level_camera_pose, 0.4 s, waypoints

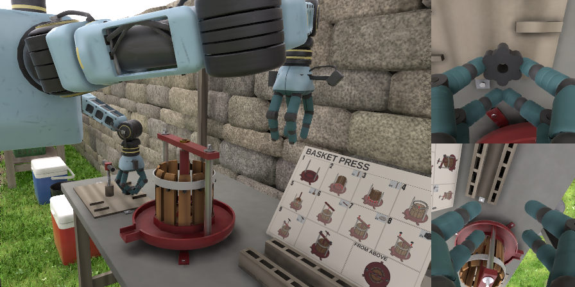R 155 122 647, 0 100 0, -58 0 -82, 44, tips 18 -30 131, 19 30 131, -19 30 131, -19 -29 131. L -287 430 1097, 1 100 1, 83 -1 56, 27, tips 19 21 131, 19 -22 131, -19 -6 126, -19 6 126. Base. Camera 493, 1 22 98, 100 -3 0
R539530412500600500442500418044t500500500i500500500m500500500r500500500 L428608524501600501583499556027t500500500i500500500m500500500r500500500 B500500500

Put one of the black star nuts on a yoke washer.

Rm500499500 L436582504500600499583500555012t500480492i500533484m500514492r500486492
